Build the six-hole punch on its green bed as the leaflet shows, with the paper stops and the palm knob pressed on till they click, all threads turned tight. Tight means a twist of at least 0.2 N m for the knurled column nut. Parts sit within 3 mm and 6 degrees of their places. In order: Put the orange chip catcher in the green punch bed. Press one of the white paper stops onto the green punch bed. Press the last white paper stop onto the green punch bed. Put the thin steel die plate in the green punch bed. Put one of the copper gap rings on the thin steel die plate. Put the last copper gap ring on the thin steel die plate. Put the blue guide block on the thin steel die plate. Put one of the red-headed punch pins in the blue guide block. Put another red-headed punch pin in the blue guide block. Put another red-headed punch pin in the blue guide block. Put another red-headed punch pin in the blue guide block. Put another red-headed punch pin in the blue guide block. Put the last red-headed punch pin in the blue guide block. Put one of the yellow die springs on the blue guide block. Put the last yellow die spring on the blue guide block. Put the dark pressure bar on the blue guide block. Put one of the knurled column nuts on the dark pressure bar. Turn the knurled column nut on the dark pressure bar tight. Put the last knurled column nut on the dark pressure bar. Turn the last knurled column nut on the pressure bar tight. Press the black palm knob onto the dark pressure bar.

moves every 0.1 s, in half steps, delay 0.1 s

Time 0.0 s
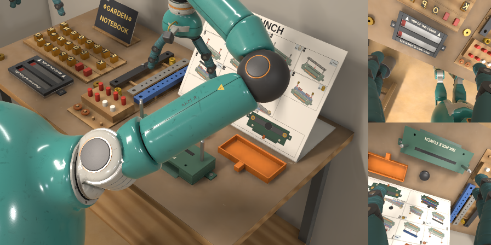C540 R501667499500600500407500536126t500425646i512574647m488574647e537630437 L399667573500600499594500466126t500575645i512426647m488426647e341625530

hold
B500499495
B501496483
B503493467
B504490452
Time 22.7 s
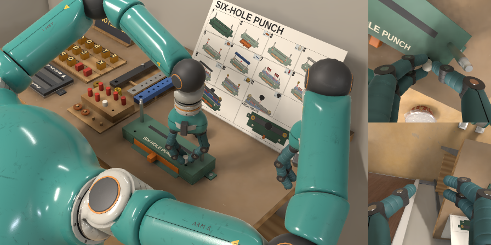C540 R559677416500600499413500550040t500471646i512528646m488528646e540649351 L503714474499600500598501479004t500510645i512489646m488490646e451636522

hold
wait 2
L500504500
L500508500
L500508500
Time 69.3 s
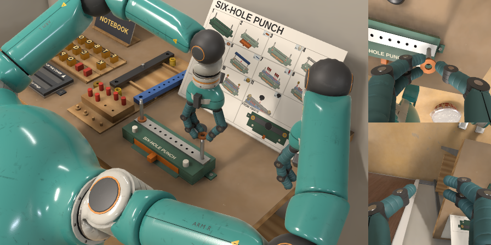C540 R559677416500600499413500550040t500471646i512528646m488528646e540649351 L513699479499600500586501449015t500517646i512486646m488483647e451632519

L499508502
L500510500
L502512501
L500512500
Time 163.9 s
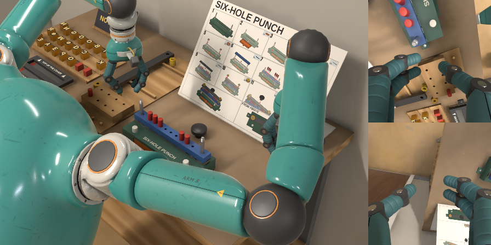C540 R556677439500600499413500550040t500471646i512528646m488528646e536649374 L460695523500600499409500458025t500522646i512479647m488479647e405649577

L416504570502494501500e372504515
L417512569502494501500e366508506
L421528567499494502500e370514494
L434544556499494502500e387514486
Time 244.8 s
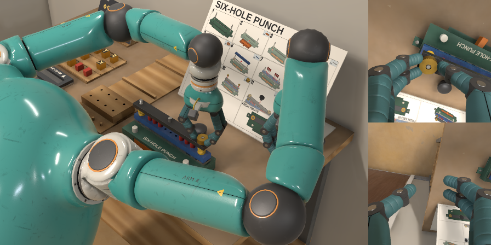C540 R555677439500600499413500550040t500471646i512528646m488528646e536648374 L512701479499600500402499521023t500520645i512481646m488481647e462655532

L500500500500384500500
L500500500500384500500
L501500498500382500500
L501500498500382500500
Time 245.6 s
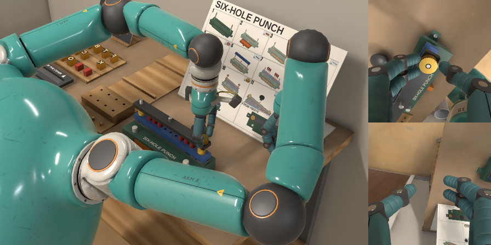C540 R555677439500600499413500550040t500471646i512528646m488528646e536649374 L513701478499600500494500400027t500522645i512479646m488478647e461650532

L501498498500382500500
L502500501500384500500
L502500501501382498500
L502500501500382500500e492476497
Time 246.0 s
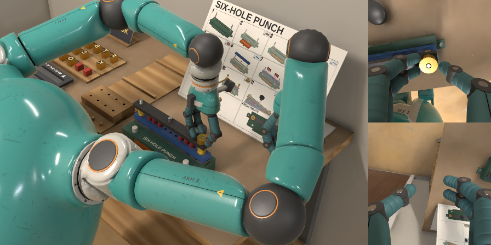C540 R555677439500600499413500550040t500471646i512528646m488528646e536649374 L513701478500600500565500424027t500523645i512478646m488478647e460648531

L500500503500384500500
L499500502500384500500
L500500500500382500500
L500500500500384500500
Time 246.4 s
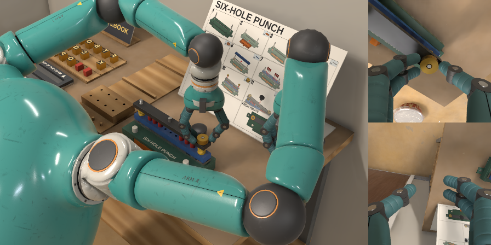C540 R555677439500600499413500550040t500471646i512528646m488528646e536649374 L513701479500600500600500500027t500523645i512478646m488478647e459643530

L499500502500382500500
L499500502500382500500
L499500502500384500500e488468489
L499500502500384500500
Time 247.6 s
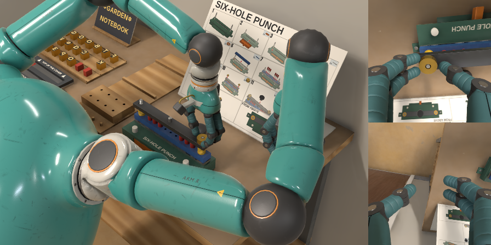C540 R555677439500600499413500550040t500471646i512528646m488528646e536649374 L512701479499600500434499575027t500523645i512478646m488478647e454628523

hold
hold
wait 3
L500502500
hold
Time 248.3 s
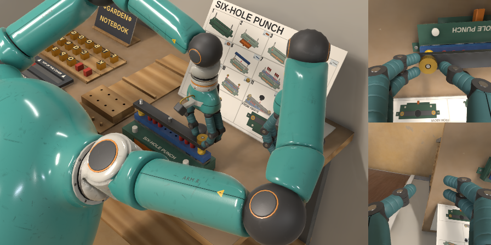C540 R555677439500600499413500550040t500471646i512528646m488528646e536649374 L512701479499600500434499575027t500523645i512478646m488478647e454628523

hold
hold
L500500500500506500500t500495500i500505500m500505500
L500500500500514500500
L500500500500532500500t500495500m500505500
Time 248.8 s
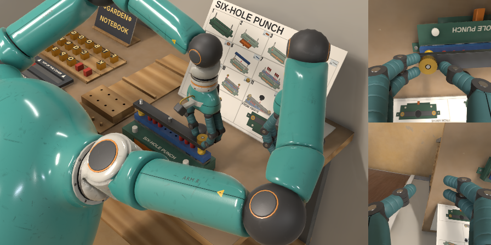C540 R555677439500600499413500550040t500471646i512528646m488528646e536649374 L512701479499600500435499576026t500522645i512479646m488479647e454628523

L500500500500552500500t500501500i500505500m500501500
L502500501500578500500t500490496i500508497m500508497
L502500501500600500500t500479490i500516493m500516493
L502500501500610500500t500471485i500521490m500522490
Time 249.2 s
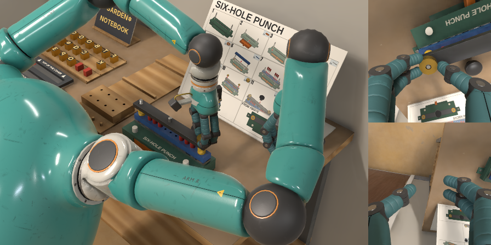C540 R555677439500600499413500550040t500471646i512528646m488528646e536649374 L513701479499600500478500597017t500518645i512484646m488483646e456632526

L502500501500612500500
L501498498500614500500m500522491
L501498498500612500500e505516506
L501498498500614500500
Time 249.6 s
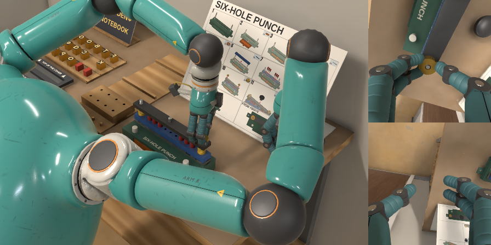C540 R556677439500600499413500550040t500471646i512528646m488528646e536649374 L513702479499600500557500582015t500516644i512485646m488484646e457637529

L500498497501614498500
L500498497501614498500
L500498497500614500500
L500498497500612500500
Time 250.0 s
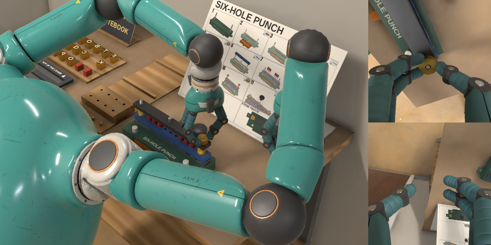C540 R556677439500600499413500550040t500471646i512528646m488528646e536649374 L513702479500600500597500522015t500516644i512485646m488484646e459641530

L498498496500614500500
L497498498500614500500
L497498498500614500500
L497498498500612500500
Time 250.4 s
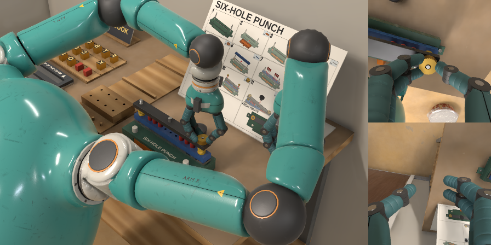C540 R556677439500600499413500550040t500471646i512528646m488528646e536649374 L513702479500600500582500442015t500516644i512485646m488484646e460646531

L497498498500614500500
L496498499500614500500
L497498500500614500500
L497498500500614500500
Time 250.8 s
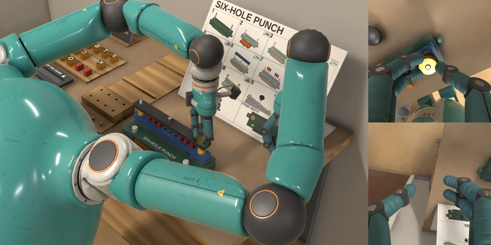C540 R556677439500600499413500550040t500471646i512528646m488528646e536649374 L513702478499600500502500400015t500516644i512485646m488484646e461651531

L497498500500614500500
L497498500500614500500
L497498500500614500500
L499498502498614499500
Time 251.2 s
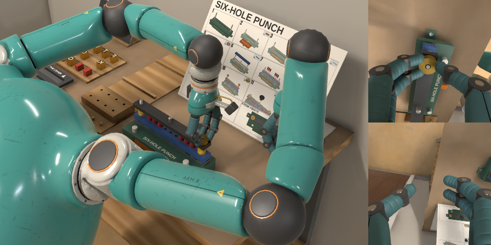C540 R555677439500600499413500550040t500471646i512528646m488528646e536649374 L512702478499600500435499424015t500516644i512484646m488485646e462653532

L500500500500490500500
Lt500474487i500523490m500520491
hold
hold
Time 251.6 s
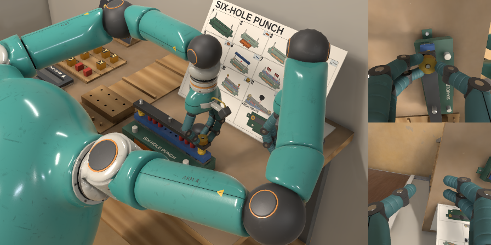C540 R555677439500600499413500550040t500471646i512528646m488528646e536649374 L512702478499600500422500437014t500516644i512484646m488485646e462654532

hold
L500500500500504500500
L500500500500508500500
L500500500500508500500
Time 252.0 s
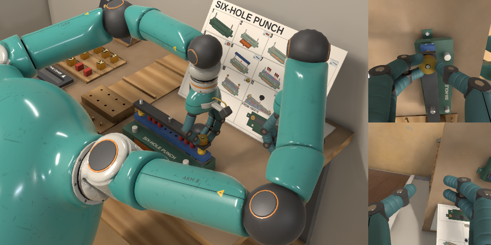C540 R555677439500600499413500550040t500471646i512528646m488528646e536649374 L512702478499600500422500437014t500516644i512484646m488485646e462654532

L500500500500508500500
L500500500500508500500
L500500500500510500500
L500500500500510500500
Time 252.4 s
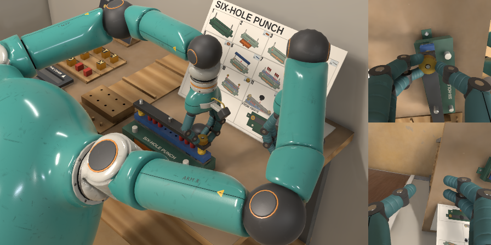C540 R555677439500600499413500550040t500471646i512528646m488528646e536649374 L512702479499600500418500443014t500516644i512484646m488485646e462654532

L500500500500510500500
L500500500500510500500
L500500500500510500500
L500500500498508499500
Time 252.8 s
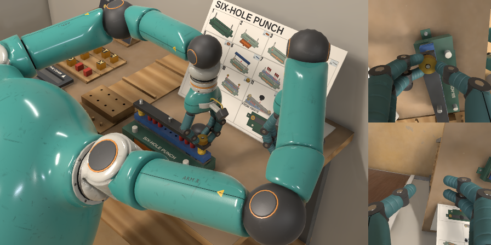C540 R555677439500600499413500550040t500471646i512528646m488528646e536649374 L512702479499600501414500449015t500516644i512484646m488485646e462654532

L500500500497506500500
L500500500499506502500
hold
L501500498500506500500
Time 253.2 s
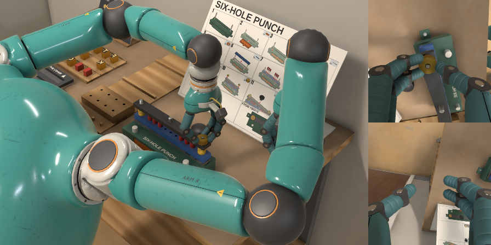C540 R555677439500600499413500550040t500471646i512528646m488528646e536649374 L512702479499600500413499451015t500516644i512483646m488485646e462654532

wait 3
Lt500486495i500512496m500510496
Lt500499500i500501500m500501500
Lt500501500i500499500m500499500
Lt500502500i500498500m500497500
Lt500503500i500497500m500496500
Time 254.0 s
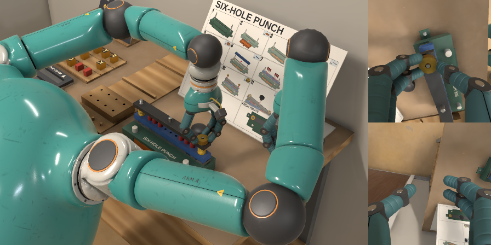C540 R555677439500600499413500550040t500471646i512528646m488528646e536649374 L512702479499600500412499453018t500518645i512482647m488484646e462654532

Lt500505500i500495500m500493500
Lt500506500i500495500m500493500
Lt500504500m500494500
L499500502m500498500
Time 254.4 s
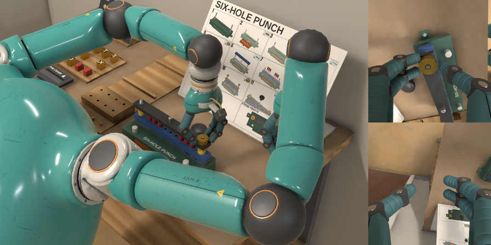C540 R555677439500600499413500550040t500471646i512528646m488528646e536649374 L512702478499600500411499453028t500523645i512478646m488478646e462655532

hold
L499492502m500501500
L499480502500498500500
L491464509500494500500
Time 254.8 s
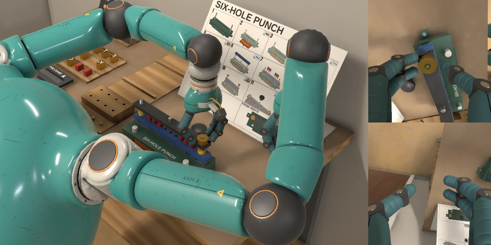C540 R555677439500600499413500550040t500471646i512528646m488528646e536649374 L512701479499600500412499453032t500525645i512476647m488476647e462654532

L475448522502490501500
L452452537502486501500e462448544
L429472555500480500500e445460574
L416492568500474500500e438484588
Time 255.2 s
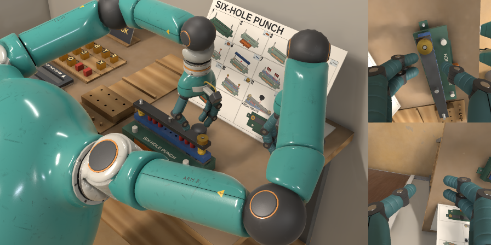C540 R556677439500600499413500550040t500471646i512528646m488528646e536649374 L505691484499600500416500446032t500525645i512476647m488476647e454645542

L413506571499474502500e433498588
L413512571499474502500
L412512570499472502500
L412510570500472503500
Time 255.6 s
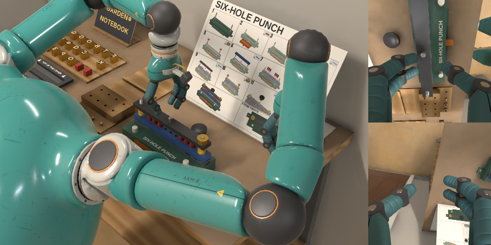C540 R556677439500600499413500550040t500471646i512528646m488528646e536649374 L486693499500600500428499431032t500525645i512476647m488476647e438646560

L412512570502474501500
L412512570502474501500e401504560
L412510570499474502500e391504553
L414510569499474502500e387504542
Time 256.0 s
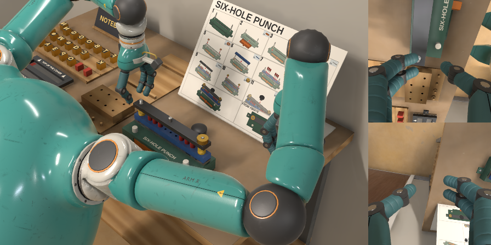C540 R556677439500600499413500550040t500471646i512528646m488528646e536649374 L468695512500600500442500419032t500525645i512476647m488476647e423647570

L413512571500474503500
L413510568502474501500
L412510570500474500500
L413510571500474500500
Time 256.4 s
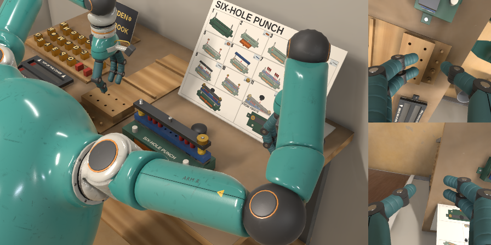C540 R556677439500600499413500550040t500471646i512528646m488528646e536649374 L447697529500600500461500408032t500525645i512476647m488476647e388649579

L414510569500474503500
L414510569500474503500
L412510570502472501500
L412510570500472500500
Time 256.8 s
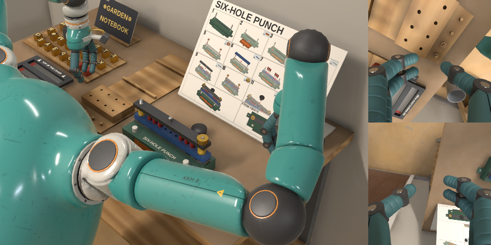C540 R556677439500600499413500550040t500471646i512528646m488528646e536649374 L428700544499600499480499402032t500525645i512476647m488476647e356650571

L414510569500474500500
L413510571502474501500
L413510571502474501500e413488414
L412510570502474501500e430490419
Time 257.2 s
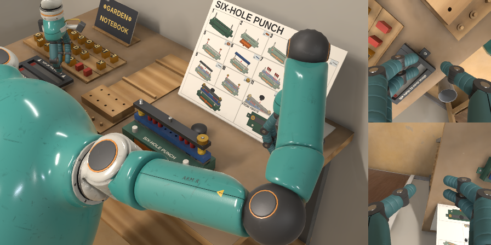C540 R555677439500600499413500550040t500471646i512528646m488528646e536649374 L411702557500600499497499400032t500525645i512476647m488476647e337647557

L413510568500474500500e444492426
L412510570502474501500e459492437
L413510571502472501500e469494446
L414510569502472501500e480494459
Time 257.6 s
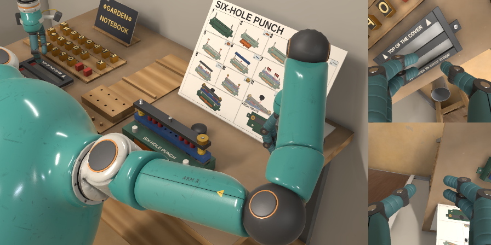C540 R555677439500600499413500550040t500471646i512528646m488528646e536649374 L389704573500600499520499402032t500525645i512476647m488476647e323645538

L414510569500474500500e485496470
L414510569502474501500e491496479
L412510570502474501500e496494488
L413514568502474501500e500500497
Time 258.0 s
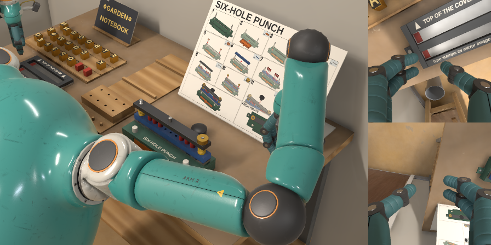C540 R555677439500600499413500550040t500471646i512528646m488528646e536649374 L370706588500600499539499408032t500525645i512476647m488476647e321644533

L416522568502474501500e503502507
L428534557502478501500e505504513
L450548540502486501500e506504516
L471550524502492501500e504506515
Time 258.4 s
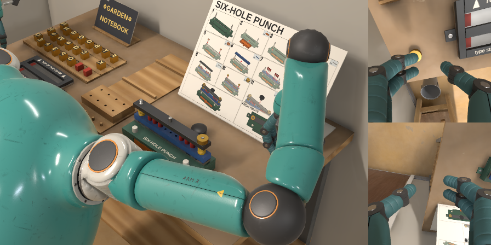C540 R555677439500600499413500550040t500471646i512528646m488528646e536649374 L355711600500600499553499415032t500525645i512476647m488476647e321645535

L488538511
L498522503500498500500
hold
hold
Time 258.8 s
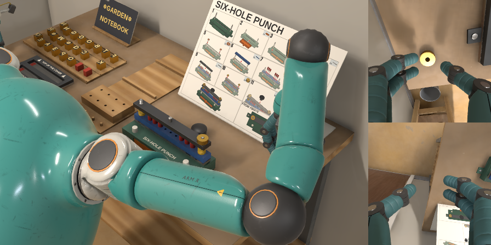C540 R555677439500600499413500550040t500471646i512528646m488528646e536649374 L351719603500600499557499418032t500525645i512476647m488476647e322646537

hold
L500508500
L500516500
L500522500
L498524499
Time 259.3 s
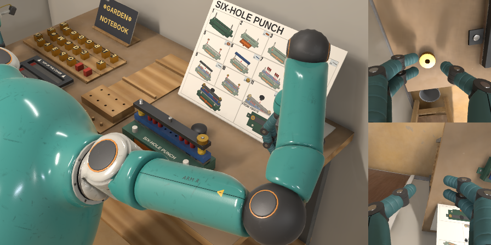C540 R555677439500600499413500550040t500471646i512528646m488528646e536649374 L351721603500600499557499418032t500525645i512476647m488476647e322646537

L499522502
L500516500
L500508500
hold
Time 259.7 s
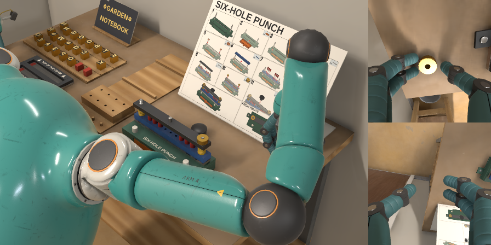C540 R555677439500600499413500550040t500471646i512528646m488528646e536649374 L351726604500600499557499418032t500525645i512476647m488476647e323646538

hold
L500502500
L498504499502502501500
L500500500500500500500
hold
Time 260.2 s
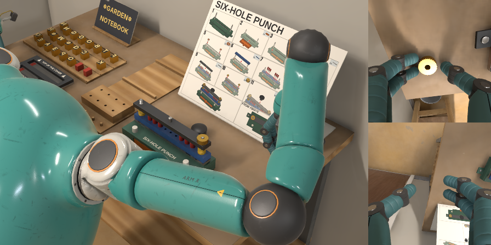C540 R556677439500600499413500550040t500471646i512528646m488528646e536649374 L350726603500600499557500418032t500525645i512476646m488476646e322646538

L499500502500500500500
hold
L500500500
hold
Lt500498500i500502500m500502500
Lt500496500i500505500m500505500
hold
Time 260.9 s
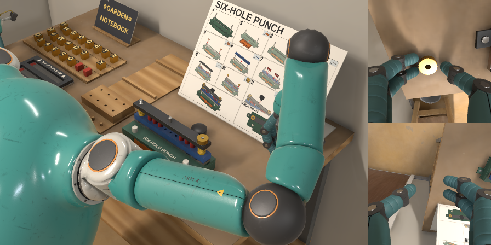C540 R555677439500600499413500550040t500471646i512528646m488528646e536649374 L350726604500600499557500418029t500523645i512477646m488478646e322646538

Lt500496500i500505500m500505500
Lt500496500i500505500m500505500
Lt500496500i500505500m500505500
Lt500501500i500505500m500499500
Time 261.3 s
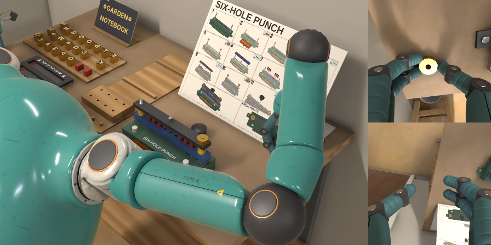C540 R555677439500600499413500550040t500471646i512528646m488528646e536649374 L350726604500600500557500418020t500520645i512482647m488482647e322646538

Lt500498499i500501499m500502499
Lt500494498i500503498m500505498
Lt500491497i500503498m500506498
Lt500493498
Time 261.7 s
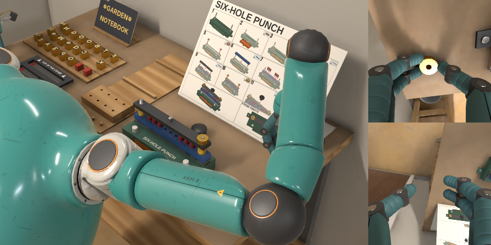C540 R555677439500600499413500550040t500471646i512528646m488528646e536649374 L350726604500600499557500418019t500519645i512483646m488482646e322646538

Li500504499
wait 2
L498488499
L501472498
L511450491500492500500
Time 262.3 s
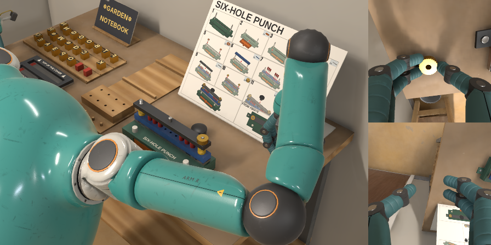C540 R555677439500600499413500550040t500471646i512528646m488528646e536649374 L350725604500600499557500418019t500519645i512483646m488482646e322646538

L524436480500484500500
L543436467500472500500t500493498i500505499
L561448455500460500500t500492497i500506498m500507498e498490486
L575464445500452500500t500491497e500490490
